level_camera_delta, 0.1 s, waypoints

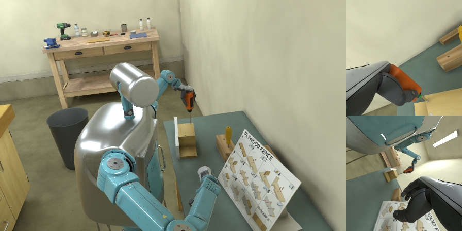R 88 872 1010, 32 81 49, -24 -43 87, 40, tips 15 20 125, 21 74 125, 4 75 125. L 31 815 1662, 6 100 -2, -91 4 -41, 32, tips 28 -23 124, 15 -71 125, 3 -68 124. Base. Camera 1055, -4 47 88, 100 8 0

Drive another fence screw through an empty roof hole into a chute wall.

R501500502500498500499t500500500i500500500m500499500 L498516502500502502485t494455479i504532488m502512496 B500500500
